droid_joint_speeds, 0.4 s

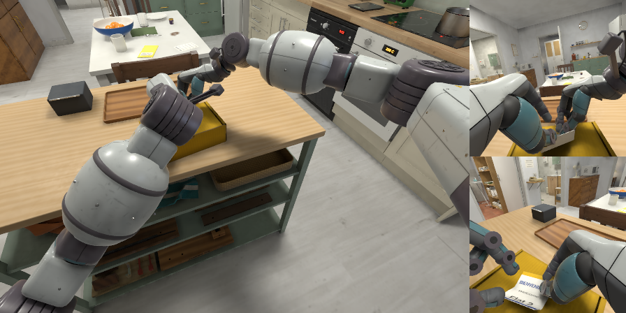R joints 104 47 -79 82 111 -49 7, 840 -134 94, -27 50 -82, 89 47 -1, 0, tips 23 48 153, 25 70 155, 8 54 93. L joints 72 11 -50 114 -11 -89 75, 772 -111 159, 52 -29 -80, -84 -33 -43, 5, tips 21 -39 153, 24 -76 155, 9 -54 92. Torso joints 414. Base. Camera 216 -33 516, 63 -28 -72, -41 -91 0

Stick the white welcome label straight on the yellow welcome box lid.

[0.00, 0.00, 0.00, 0.00, 0.00, 0.00, 0.00, 1.00, -0.003, -0.004, 0.000, 0.000, 0.000, 0.000, 0.000, 0.000, 0.000, -0.05, -0.01, -0.04, 0.03, -0.06, -0.01, 0.02, 0.96, 0.000, 0.000, 0.000, 0.000, 0.000, 0.000, 0.000, 0.000, 0.000, 0.000, 0.000, 0.000, 0.000]
